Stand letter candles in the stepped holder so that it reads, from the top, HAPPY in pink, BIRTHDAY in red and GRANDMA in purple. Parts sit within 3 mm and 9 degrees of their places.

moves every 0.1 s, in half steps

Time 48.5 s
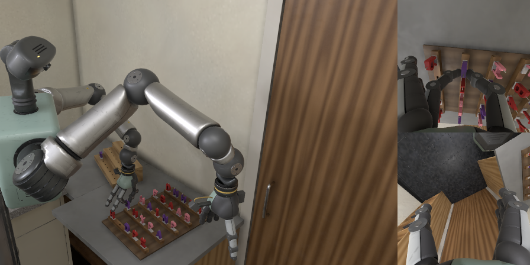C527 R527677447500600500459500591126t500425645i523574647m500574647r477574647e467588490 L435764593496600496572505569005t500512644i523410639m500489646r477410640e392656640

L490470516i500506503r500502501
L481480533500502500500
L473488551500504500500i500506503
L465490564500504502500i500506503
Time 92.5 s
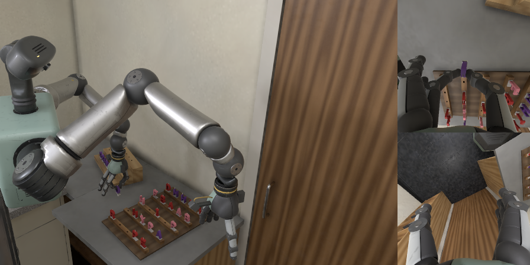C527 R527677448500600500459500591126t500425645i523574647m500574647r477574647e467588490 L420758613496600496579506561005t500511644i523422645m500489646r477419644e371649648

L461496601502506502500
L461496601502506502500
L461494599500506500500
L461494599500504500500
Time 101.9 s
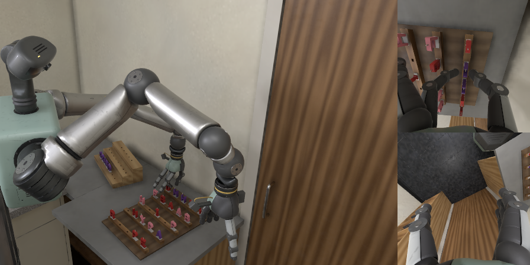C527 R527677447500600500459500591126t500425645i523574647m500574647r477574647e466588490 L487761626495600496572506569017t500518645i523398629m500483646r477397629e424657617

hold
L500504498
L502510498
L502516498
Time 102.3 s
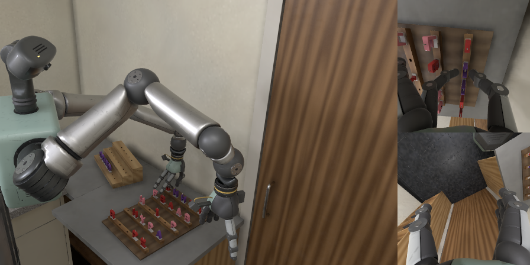C527 R527677447500600500459500591126t500425645i523574647m500574647r477574647e466588490 L487763626495600496572506569017t500518645i523398629m500483646r477397629e425658616

L502518498502500498500
L500518498
L496516499
L496510499
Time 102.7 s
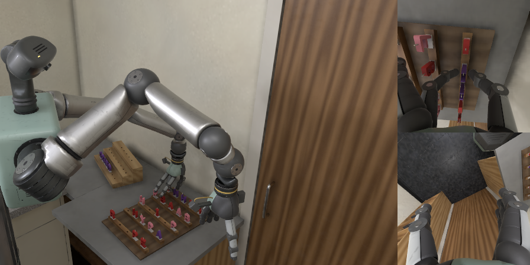C527 R527677447500600500459500591126t500425645i523574647m500574647r477574647e466588490 L488768626496600496572506569017t500518645i523398629m500483646r477397629e426661613

L496506499
L496502499500500500500
hold
hold
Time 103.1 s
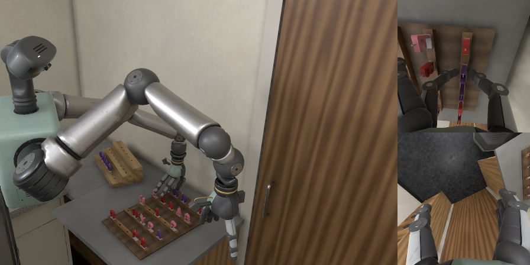C527 R527677447500600500459500591126t500425645i523574647m500574647r477574647e466588490 L488768626496600496572506569017t500518645i523398629m500483646r477397629e427662612

hold
Lt500496500m500503500
Lt500495500m500504500
Lt500495500m500504500
Lt500495500m500504500
Lt500495500m500504500
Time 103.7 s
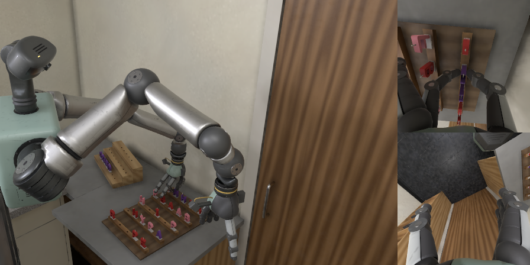C527 R527677447500600500459500591126t500425645i523574647m500574647r477574647e466588490 L488768626496600496572506569009t500514645i523398629m500487646r477397629e426662612

Lt500495500m500504500
Lt500498499m500504499
Lt500495497i500503503m500510495r500503502
Lt500492496i500506505m500515493r500507506
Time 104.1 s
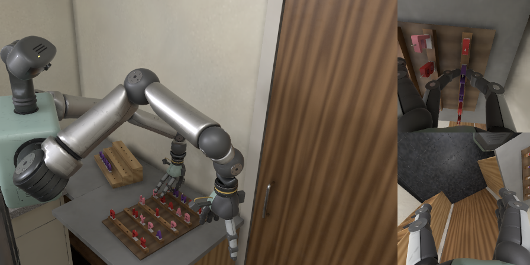C527 R527677447500600500459500591126t500425645i523574647m500574647r477574647e466588490 L488768626496600496572506569006t500512645i523398629m500488647r477398630e427662612

Lt500491496i500506505
L495490497t500490496i500506505r500506505
L495478497i500506505r500506505
L494462499i500507505r500507505
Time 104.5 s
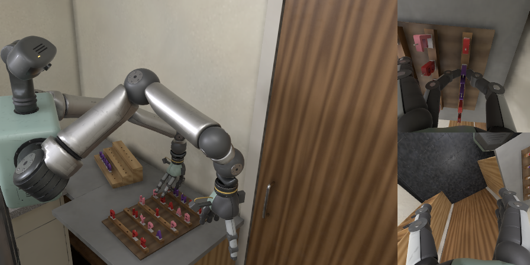C527 R527677447500600500459500591126t500425645i523574647m500574647r477574647e466588490 L488766626496600496572505569005t500512645i523405635m500489646r477405636e426661613

L492448501t500491496i500507505r500507505
L481438507500502500500i500507504r500504503
L462436514i500507504r500504502e465452550
L441442525498504500500r500501501
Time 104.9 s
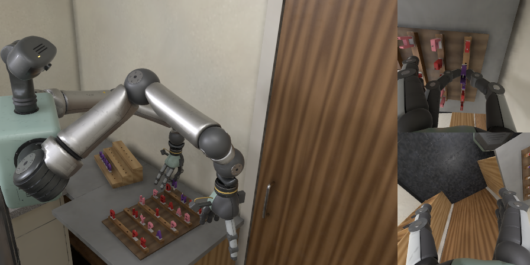C527 R527677447500600500459500591126t500425645i523574647m500574647r477574647e466588490 L484754628496600497573505568005t500512645i523414641m500489646r477411640e420652623

L419454537498506500500i500506503
L405470543498508500500r500503501
L400480546498508500500i500504502r500501501
L400490544500506500500i500504502
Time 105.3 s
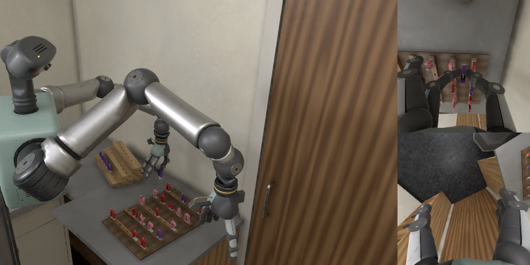C527 R526677448500600500459500591126t500425645i523574647m500574647r477574647e466588490 L465747637496600496576506564005t500512645i523419644m500489646r477414642e400645638

L400496544500506500500r500502501
L401500544498508500500r500499499
L400504544498508500500
L400506544500508500500
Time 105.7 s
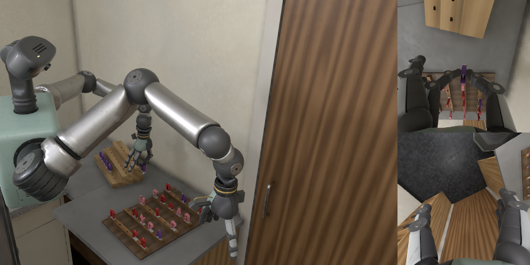C527 R527677448500600500459500591126t500425645i523574647m500574647r477574647e467588490 L443747647497600496580505560005t500512645i523422645m500489646r477417644e379644646

L400506544500508502500
L401508544498506502500
L401512544498506500500
L407514541500506500500
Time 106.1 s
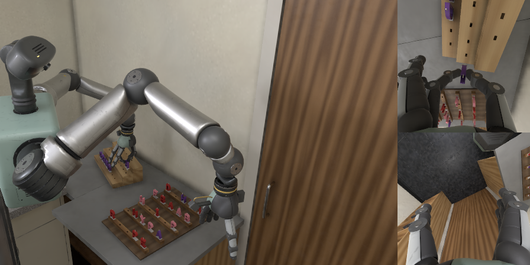C527 R526677448500600500459500591126t500425645i523574647m500574647r477574647e467588490 L422750657496600495583506556005t500512645i523422645m500489646r477416643e360644649

L413518538500506500500
L428522529500506500500
L439526524500504500500
L458526517
